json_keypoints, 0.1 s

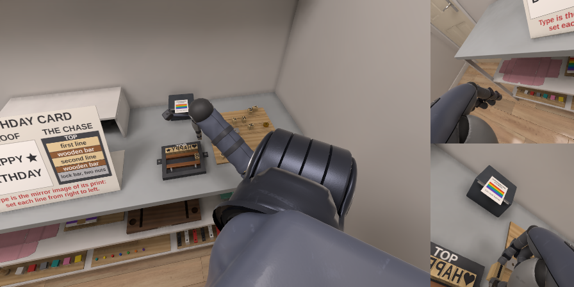R 419 -522 90, 1 0 -100, 55 -84 1, 11, tips 15 29 124, 15 64 125, 7 45 62, -10 42 56, -22 42 51. L 611 227 99, 0 0 -100, -100 0 0, 96, tips 15 12 123, 21 -106 124, 4 -106 125, -13 -107 122, -28 -104 102. Base. Head -60 48. Camera 89 -68 654, 33 -58 -75, -87 -50 0
{"right": {"points": [418.6, -521.7, 210.0, 410.8, -509.1, 89.9, 427.8, -534.8, 90.1], "thumb": [15.4, 29.1, 124.2], "index": [15.0, 64.5, 125.3], "middle": [6.6, 45.4, 62.4], "ring": [-10.1, 42.1, 56.2], "little": [-21.9, 41.7, 51.3]}, "left": {"points": [610.9, 227.4, 219.1, 552.8, 227.4, 99.1, 668.8, 227.5, 99.0], "thumb": [15.0, 12.0, 123.1], "index": [21.1, -105.6, 124.2], "middle": [4.0, -106.2, 125.3], "ring": [-12.6, -106.9, 121.5], "little": [-28.2, -104.4, 102.2]}, "base": [0.0, 0.0, 0.000], "head": [-1.053, 0.842]}

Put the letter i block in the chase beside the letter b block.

{"right": {"points": [414.0, -476.9, 201.8, 408.2, -468.8, 81.8, 420.6, -484.5, 81.8], "thumb": [16.3, 40.2, 120.8], "index": [17.0, 52.6, 122.2], "middle": [6.5, 44.6, 63.2], "ring": [-10.5, 41.6, 56.7], "little": [-21.6, 41.7, 51.3]}, "left": {"points": [611.0, 227.4, 219.3, 552.9, 227.4, 99.3, 668.9, 227.5, 99.3]}, "base": [0.0, -0.1, 0.000], "head": [-1.051, 0.842]}
